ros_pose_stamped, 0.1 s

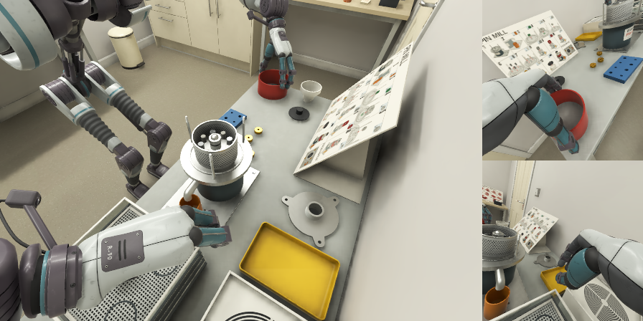R 857 -357 180, 15 46 -88, 69 58 43, 15, tips 21 40 153, 30 76 154, 6 75 154. L 678 333 63, -5 -23 -97, -87 48 -7, 119, tips 21 16 150, 30 -132 152, 5 -133 153. Base. Camera 978 -442 540, -31 55 -77, 86 50 1
right_pose: {position: {x: 0.8568, y: -0.3571, z: 0.1800}, orientation: {x: -0.382, y: -0.890, z: -0.249, w: 0.023}}
right_gripper: {position: 0.0147}
right_thumb: {thumb_x: 0.0214, thumb_y: 0.0403, thumb_z: 0.1534}
right_index: {index_x: 0.0297, index_y: 0.0756, index_z: 0.1542}
right_middle: {middle_x: 0.0060, middle_y: 0.0753, middle_z: 0.1541}
left_pose: {position: {x: 0.6775, y: 0.3334, z: 0.0633}, orientation: {x: 0.501, y: -0.857, z: 0.087, w: 0.081}}
left_gripper: {position: 0.1190}
left_thumb: {thumb_x: 0.0213, thumb_y: 0.0165, thumb_z: 0.1505}
left_index: {index_x: 0.0299, index_y: -0.1322, index_z: 0.1520}
left_middle: {middle_x: 0.0054, middle_y: -0.1330, middle_z: 0.1529}
base: {forward: 0.0000, left: 0.0000, turn_left: 0.000}

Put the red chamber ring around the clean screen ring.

right_pose: {position: {x: 0.8567, y: -0.3571, z: 0.1800}, orientation: {x: -0.382, y: -0.890, z: -0.249, w: 0.023}}
right_gripper: {position: 0.0148}
right_thumb: {thumb_x: 0.0216, thumb_y: 0.0403, thumb_z: 0.1534}
right_index: {index_x: 0.0297, index_y: 0.0755, index_z: 0.1539}
right_middle: {middle_x: 0.0060, middle_y: 0.0756, middle_z: 0.1544}
left_pose: {position: {x: 0.6774, y: 0.3333, z: 0.0635}, orientation: {x: 0.501, y: -0.858, z: 0.087, w: 0.081}}
left_gripper: {position: 0.1139}
left_thumb: {thumb_x: 0.0213, thumb_y: 0.0065, thumb_z: 0.1535}
left_index: {index_x: 0.0299, index_y: -0.1332, index_z: 0.1520}
left_middle: {middle_x: 0.0054, middle_y: -0.1220, middle_z: 0.1549}
base: {forward: 0.0000, left: -0.0001, turn_left: 0.000}
